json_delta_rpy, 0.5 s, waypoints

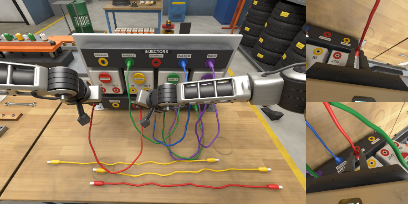R 509 49 128, 49 44 -75, -3 87 49, 13. L 486 228 176, 51 8 -85, -11 99 3, 13. Base. Head 0 46. Camera 121 0 554, 70 0 -72, 0 -100 0

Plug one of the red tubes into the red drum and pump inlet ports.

{"right": {"position": {"x": 28.0, "y": 34.0, "z": -68.0}, "rotation": {"roll": 4.3, "pitch": -1.8, "yaw": -3.5}, "grip": 0.00}, "left": {"position": {"x": 52.0, "y": 2.0, "z": -16.0}, "rotation": {"roll": -1.1, "pitch": -1.4, "yaw": -6.9}, "grip": 0.00}, "base": {"forward": 0.1, "left": 0.0, "turn_left": 0.0}}
